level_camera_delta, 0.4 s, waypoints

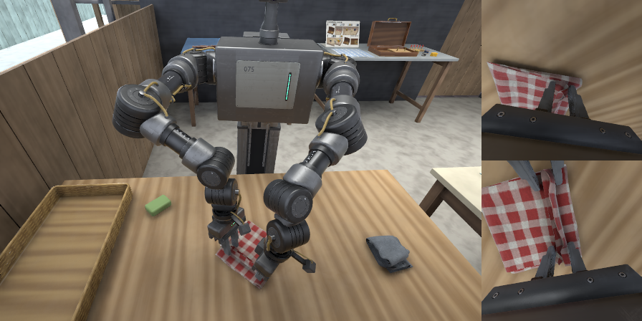R -11 653 419, 12 98 -15, -62 -4 -78, 26. L 80 653 344, -17 98 9, -61 -4 -79, 25. Base. Camera 683, 2 61 79, 100 -3 0

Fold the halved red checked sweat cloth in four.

R482460477492501507500 L482459477491499507500 B500500500
